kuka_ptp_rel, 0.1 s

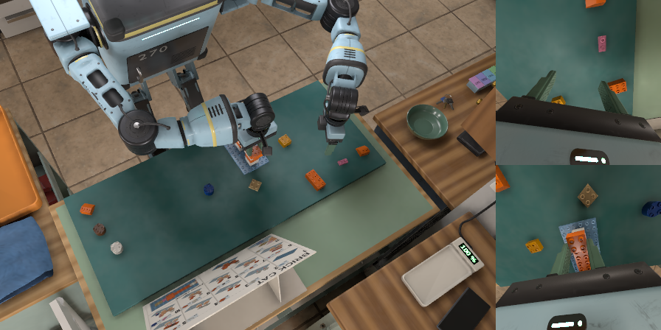R joints 101 -3 -86 76 -102 91 -102, 465 96 906, -1 1 -100, 1 -100 -1, 30. L joints 101 50 -84 89 -98 87 -81, 542 318 895, 0 1 -100, 87 -50 0, 81. Torso joints 439. Base. Camera 981 -294 2019, -38 27 -88, 51 86 4

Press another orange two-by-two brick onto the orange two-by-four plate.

R: PTP_REL {A1 -0.29, A2 -0.07, A3 -0.24, A4 -0.31, A5 -0.22, A6 -0.32, A7 -0.19}
R: GRIP(18.6)
L: PTP_REL {A1 -0.01, A2 -0.07, A3 0.00, A4 -0.17, A5 0.01, A6 -0.01, A7 -0.09}
